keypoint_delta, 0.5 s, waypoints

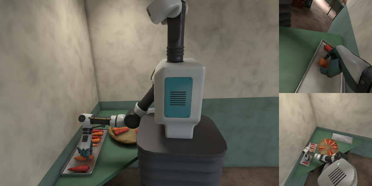R -347 685 771, 0 100 0, -6 0 -100, 19, tips 15 23 124, 16 71 125, 6 43 74, -10 40 66, -21 39 59. Base. Camera 717, -2 34 94, 100 5 0

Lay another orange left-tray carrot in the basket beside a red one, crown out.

R500507500499499481502499519t500509498i500491498m500500499r500500500l500500499 B500500500
